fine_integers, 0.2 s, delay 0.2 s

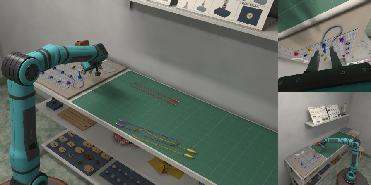R 614 366 116, -2 62 -79, -100 -4 -1, 30. Base. Camera -240 -1155 1054, 54 65 -53, 78 -62 4
61447,36588,11558,-18827,18002,6429,2963,0,0,0

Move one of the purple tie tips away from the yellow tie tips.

60652,24145,10621,-21439,18247,4849,2963,1,-14,3
